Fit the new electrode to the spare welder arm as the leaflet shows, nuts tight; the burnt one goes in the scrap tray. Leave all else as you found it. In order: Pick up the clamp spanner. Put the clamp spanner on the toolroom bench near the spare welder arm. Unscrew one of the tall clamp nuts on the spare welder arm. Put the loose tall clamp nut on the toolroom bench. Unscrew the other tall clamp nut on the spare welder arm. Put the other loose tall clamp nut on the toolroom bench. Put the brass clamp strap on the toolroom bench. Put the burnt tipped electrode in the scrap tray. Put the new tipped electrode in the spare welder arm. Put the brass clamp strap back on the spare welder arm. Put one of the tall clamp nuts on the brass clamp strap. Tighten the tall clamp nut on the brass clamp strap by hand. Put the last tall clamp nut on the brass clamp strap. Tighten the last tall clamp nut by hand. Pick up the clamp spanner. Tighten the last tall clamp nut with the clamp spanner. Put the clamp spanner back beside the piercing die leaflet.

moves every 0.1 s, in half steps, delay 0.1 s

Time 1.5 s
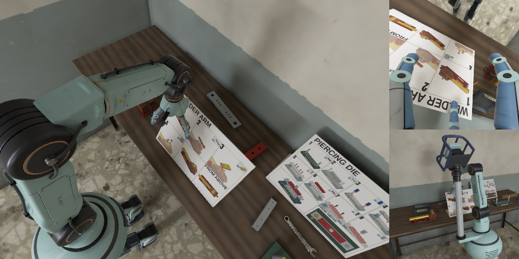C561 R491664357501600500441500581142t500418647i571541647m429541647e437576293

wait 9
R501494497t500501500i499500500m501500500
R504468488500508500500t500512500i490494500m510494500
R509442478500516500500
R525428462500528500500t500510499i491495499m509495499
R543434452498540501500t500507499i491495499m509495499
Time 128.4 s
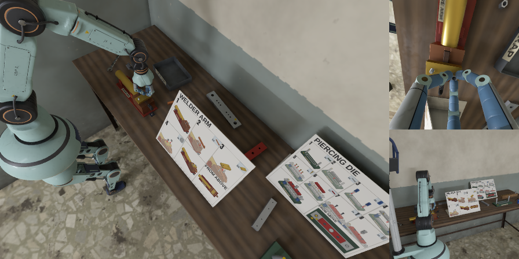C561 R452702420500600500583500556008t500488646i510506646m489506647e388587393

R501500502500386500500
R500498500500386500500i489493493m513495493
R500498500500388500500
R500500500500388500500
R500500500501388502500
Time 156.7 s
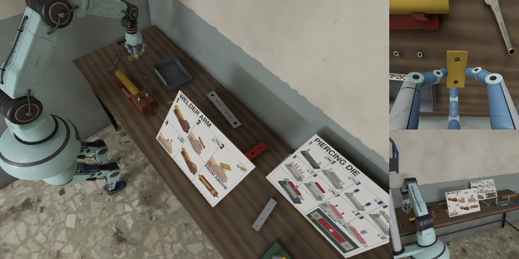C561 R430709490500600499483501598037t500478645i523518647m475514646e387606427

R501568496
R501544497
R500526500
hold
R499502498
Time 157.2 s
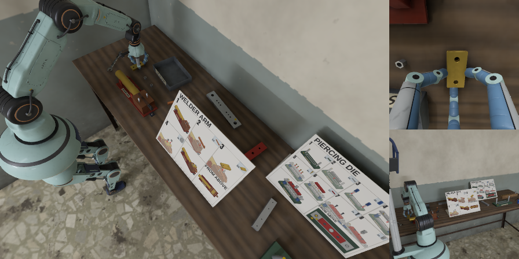C561 R431725490500600500483500598037t500478644i523518647m475514646e390613431

hold
hold
R500502500t500509496i494493497m500501500
Rt500503499i498497499m500501500
Rt500499500i501500500m499500500
Rt500497500i503501500m497501500
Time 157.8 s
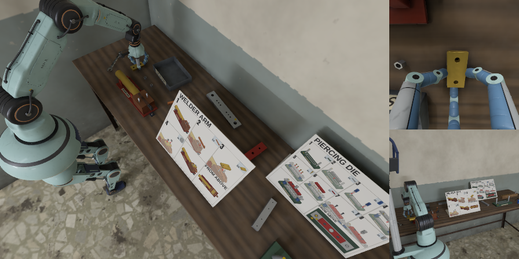C561 R431725490500600500483500599039t500477645i523519646m474515646e390613431

Rt500495500i504502500m496502500
Rt500490501i507501500m494504500
Rt500490501i508500500m493504500
Rt500493501i508499500m494504500
R500498500i506498501m495503501
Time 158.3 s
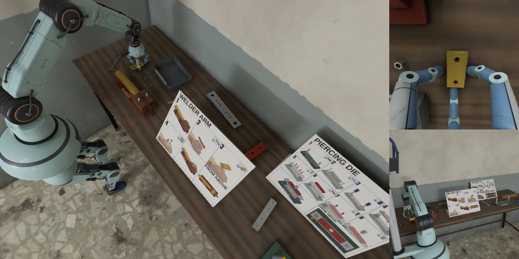C561 R431726490500600500483500598056t500466646i531520646m468518646e390613431

R500484500t500499501m497503501
R500472500i499498501m501500501
R500478500i496499500m503498500
R500492500m504498500
hold
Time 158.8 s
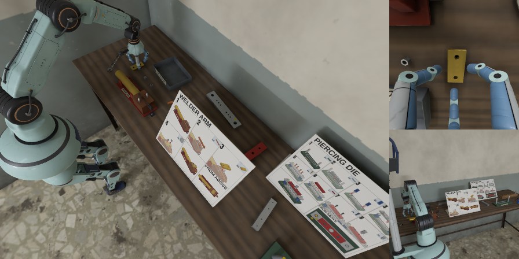C561 R430721490500600500483500598057t500465647i532518647m467519647e389611430

hold
R500462500500506500500t500506500i494497500m505497500
R500424500500512500500t500512500i489494500m511494500
R501402496500522500500t500507500i495497500m505497500
R505402484500528500500t500506498i492495497m508495497
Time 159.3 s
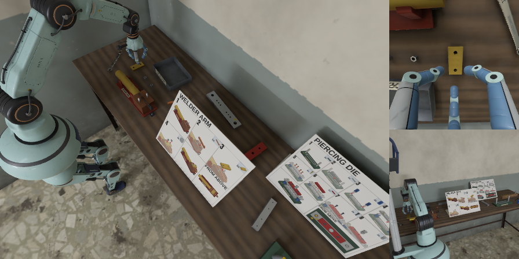C561 R430708490500600500492500600038t500474647i524514647m476514647e387605426

R516420454500532500500t500504500i496498500m504497500
R527450422498534501500t500506498i492496497m508495497
R533476403498534501500t500511496i486492494m514492494
R535492396500530500500t500502499i497498499m502499499
R533500396500528500500t500504499i495497498m505497498
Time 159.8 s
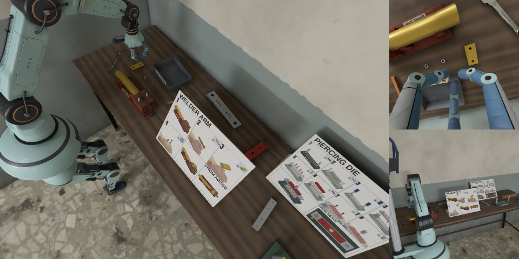C561 R437696469500600501522499598014t500483643i512507642m488507642e385593412

R533500396498528501500t500494503i508504504m492504504
R535500396498530501500
R537500395498530501500
R535500396498528501500
R533500396498528501500m499501501
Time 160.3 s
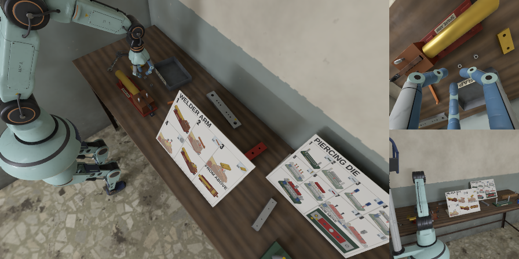C561 R447696441500600501547500588028t500477646i519511646m481511646e385588399

R533500396498528501500
R533500396498528501500
R535500396499530498500
R534502400499530498500
R528512419497526499500
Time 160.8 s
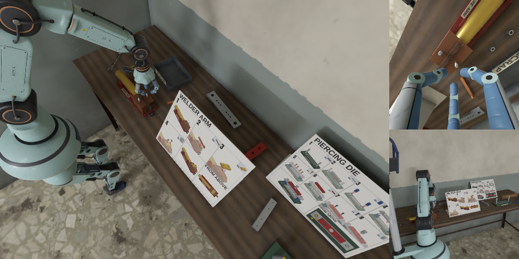C561 R456696413500600501570499572029t500477646i520511646m480511647e387586390

R520522439498522501500
R510516467498512501500
R503506491
hold
hold
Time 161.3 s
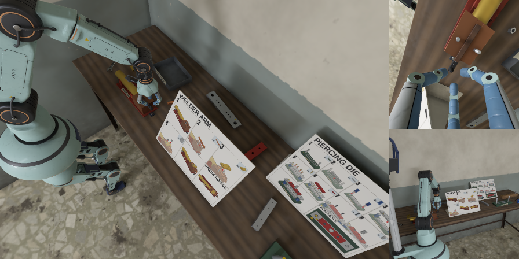C561 R459699404500600500576500565029t500477646i520511646m480511647e390587387

hold
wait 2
R501524497
R501548497
R501552497
R500540500
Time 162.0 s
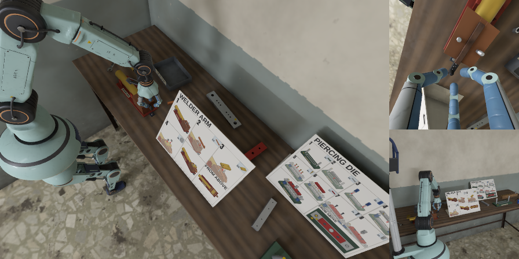C561 R459704404500600500576500565029t500477646i520511646m480511647e392588388

R500522500
hold
Ri501501501
hold
Rt500504500i497498501m505497500
R497500503i496498500
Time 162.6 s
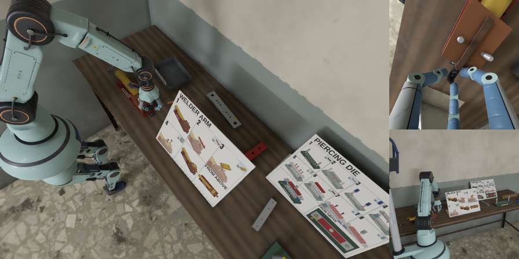C561 R459710404500600500576500565029t500477646i519511646m480511647e395590389

Rt500504500i495497500m505497500
R497500503t500504501i495497500m505497500
Rt500504500i495497500m505497500
Rt500501500i499499500m501499500
R500500500t500509495i490493493m511493493
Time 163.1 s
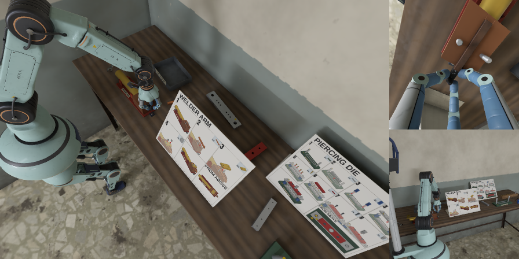C561 R459710404500600500576500565017t500482647i514508647m486508647e395590389

Rt500517490i480487485m520487485
Rt500523486i474484479m526484479
Rt500522487i479485483m520485483
hold
hold
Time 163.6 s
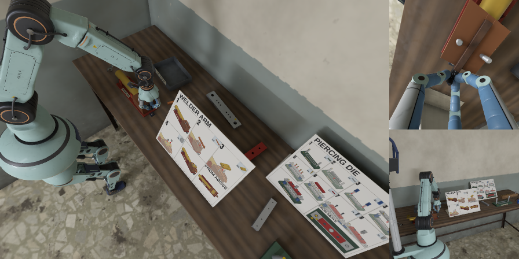C561 R459710404500600500576500565006t500484646i505507643m495507643e395590389

R500480500
R500460500501502497500
R500452500
R500452500502500499500
R502446499
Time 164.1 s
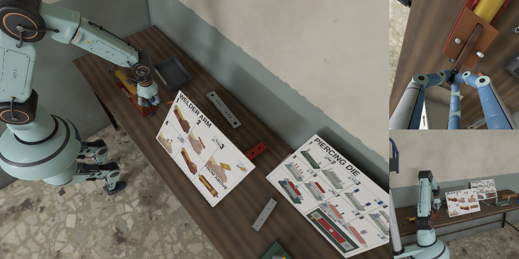C561 R458702404501600501577499564006t500484646i505506643m495506643e391587388

R502446506502500499500i481486485
R514460535502502499500
R529478568502504499500
R538492589m519485484
R545498603503504497500t500524487
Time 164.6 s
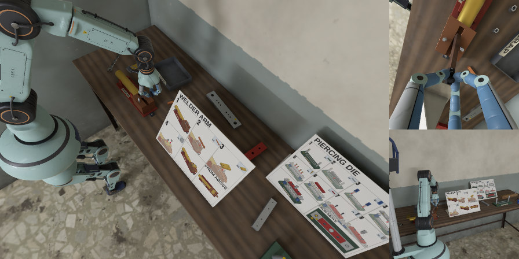C561 R461691412501600501578499563006t500478647i505500642m495503642e388586389

R556508618504506494500t500534484i482495487m518493487
R546512605t500518490m519494487
R537502591503504497500t500498503i502506506m497505506
R520500554t500499503
R509502520t500500502m499504504
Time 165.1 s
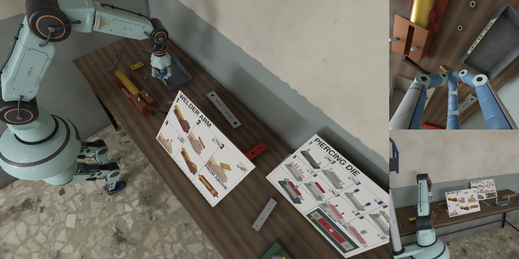C561 R473692440503600502580496560002t500488646i507502645m493503646e399598401

Rt500503501i497500501m503499501
R499500498t500505500i496499500m504498500
R500500500500500500500t500505500m504498500
Rt500506499
Rt500505497i493496496m507496496
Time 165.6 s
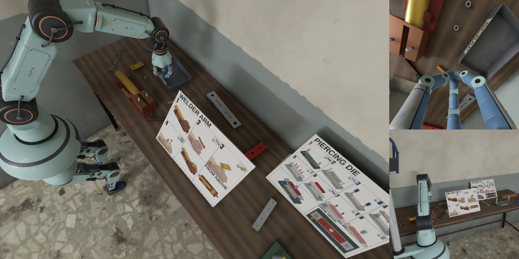C561 R473692440503600503580496560000t500492648i507504648m493504648e399598401

R498500482500492500500t500502498i495497497m505497497
R494500451500480500500t500495499i502501498m498501498
R494498426499468503500t500488500i510507499m489506499
R493498410499462503500t500487500i513508499m487508499
R493500403498458501500
